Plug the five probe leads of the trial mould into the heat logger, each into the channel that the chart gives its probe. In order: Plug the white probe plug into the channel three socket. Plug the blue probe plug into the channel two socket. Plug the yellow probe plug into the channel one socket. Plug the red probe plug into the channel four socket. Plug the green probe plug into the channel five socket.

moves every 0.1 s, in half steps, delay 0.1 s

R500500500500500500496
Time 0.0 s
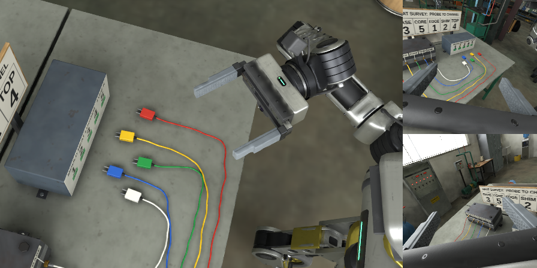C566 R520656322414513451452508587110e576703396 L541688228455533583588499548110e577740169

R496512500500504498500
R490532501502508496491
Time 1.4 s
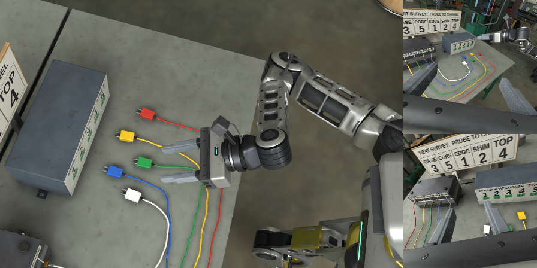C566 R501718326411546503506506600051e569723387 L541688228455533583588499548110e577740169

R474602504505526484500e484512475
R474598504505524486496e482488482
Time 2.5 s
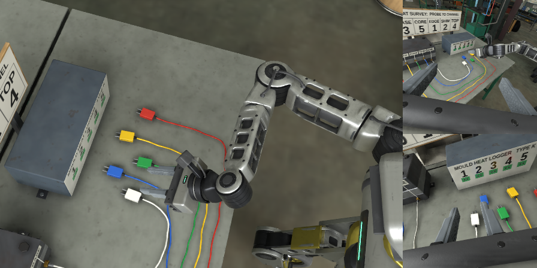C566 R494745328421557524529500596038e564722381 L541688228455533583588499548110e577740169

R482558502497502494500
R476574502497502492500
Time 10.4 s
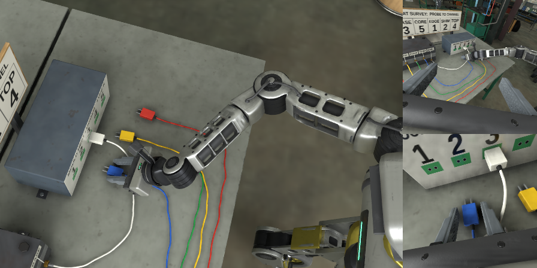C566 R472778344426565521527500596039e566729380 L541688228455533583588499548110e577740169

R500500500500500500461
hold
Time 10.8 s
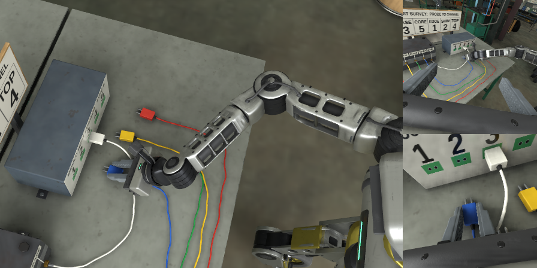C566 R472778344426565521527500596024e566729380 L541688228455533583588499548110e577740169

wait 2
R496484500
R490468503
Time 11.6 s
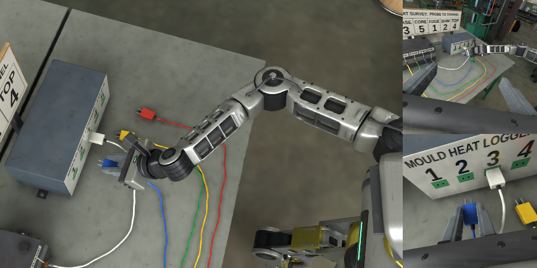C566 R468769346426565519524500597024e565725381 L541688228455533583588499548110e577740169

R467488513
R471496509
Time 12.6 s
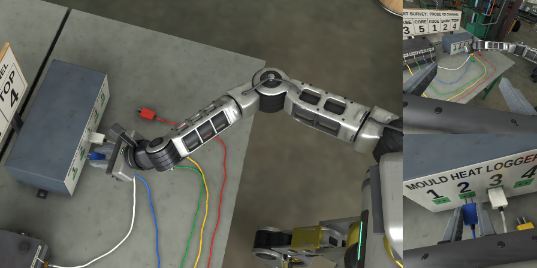C566 R461767349426565518523500597024e562724377 L541688228455533583588499548110e577740169

R490500503
R490498503
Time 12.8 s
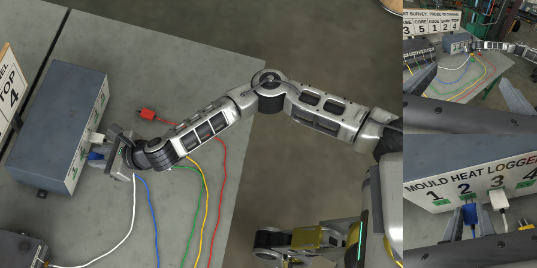C566 R460768349426565518523500597024e562724377 L541688228455533583588499548110e577740169

R488498503
R488500503
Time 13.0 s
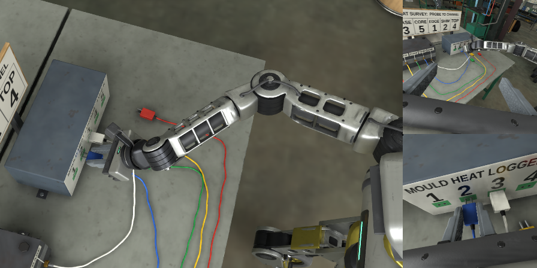C566 R460767349426565518523500597024e562724376 L541688228455533583588499548110e577740169

R488500503
R488500503
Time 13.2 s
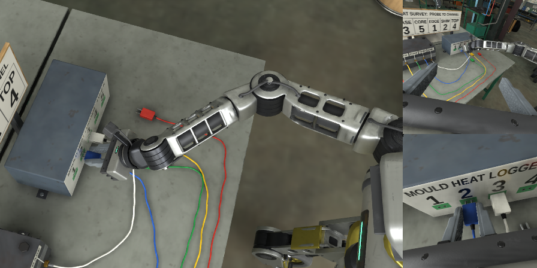C566 R459767349426565518523500597024e561723375 L541688228455533583588499548110e577740169

R486500503
R482500506
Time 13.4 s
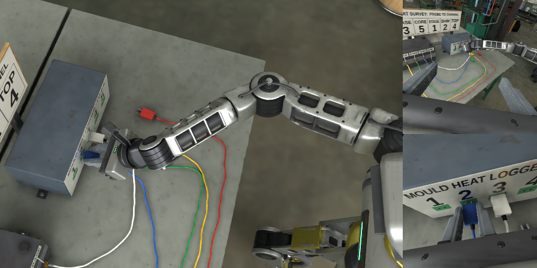C566 R458767349426565518523500597024e561723375 L541688228455532583588499548110e577740169

R482500506
R492500503
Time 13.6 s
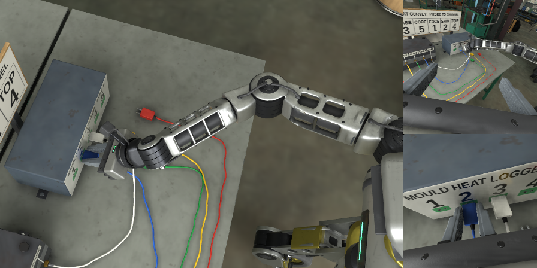C566 R457767350426565518523500597024e560723374 L541688228455532583588499548110e577740169

R496500502
R500500500
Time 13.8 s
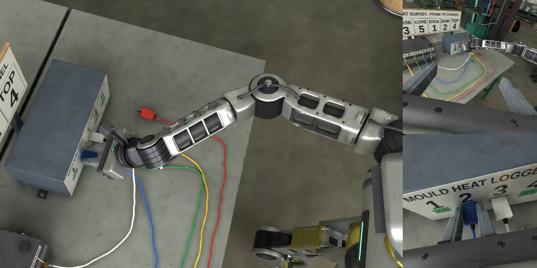C566 R457767350426565518523500597024e561723374 L541688228455533583588499548110e577740169

hold
R500500500
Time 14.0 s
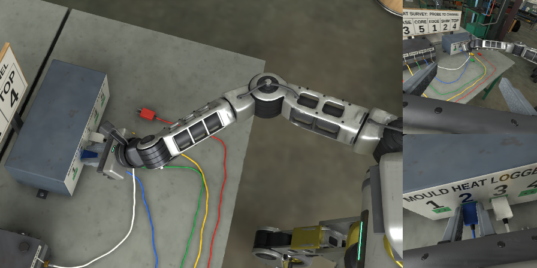C566 R457767350426565518523500597024e561723374 L541688228455533583588499548110e577740169

hold
hold
R500500500500500500514
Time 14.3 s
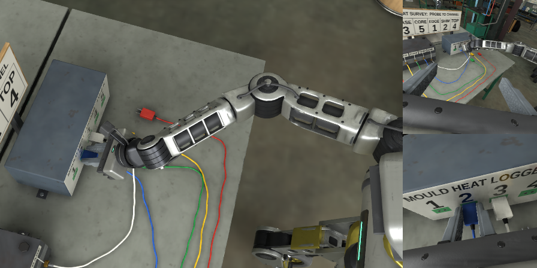C566 R457767350426565518523500597024e561723374 L541688228455533583588499548110e577740169

hold
hold
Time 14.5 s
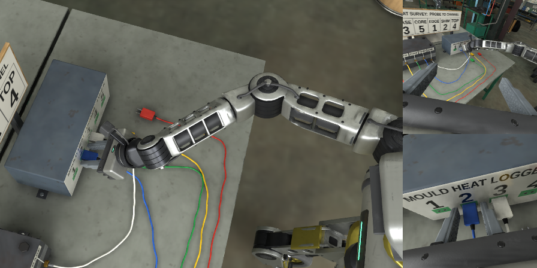C566 R457767350426565518523500597038e561723374 L541688228455533583588499548110e577740169

hold
R504496500e501488506
R512482499e503484514
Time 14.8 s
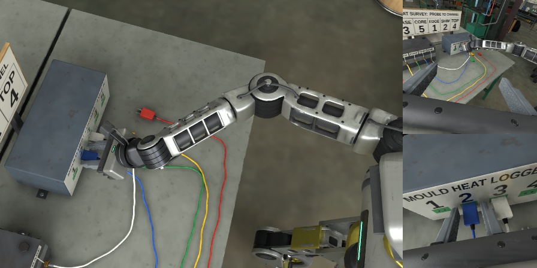C566 R457767350426565518523500597038e561723375 L541688228455533583588499548110e577740169

R524470504
R540474517500498500500
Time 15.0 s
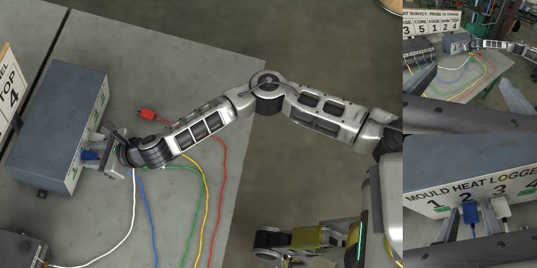C566 R460764350426564518523500597038e562721377 L541688228455533583588499548110e577740169

R553482533500496500500
R565494550500494500500
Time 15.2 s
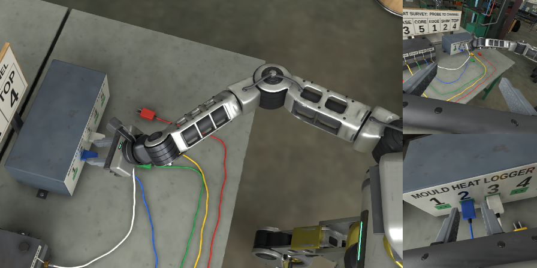C566 R464762352425564517522500598038e566720384 L541688228455533583588499548110e577740169

R570502560500494498500
R568506564500494498500
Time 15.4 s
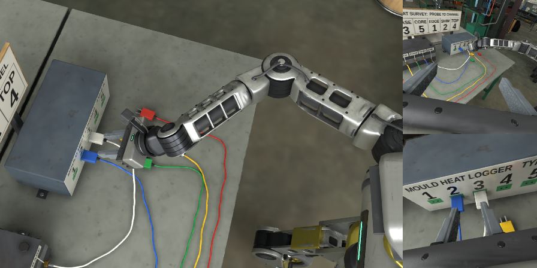C566 R473762359425564515520500598038e573720392 L541688228455532583588499548110e577740169

R561506557498494500500
R548506544498496500500
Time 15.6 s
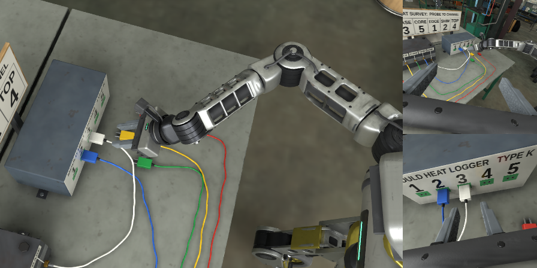C566 R478762365425565514518500598038e581720399 L541688228455532583588499548110e577740169

R531502527
R515502511
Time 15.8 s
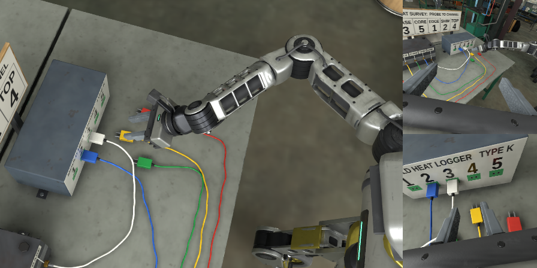C566 R483762369425564512517500599038e585720402 L541688228455532583588499548110e577740169

hold
hold
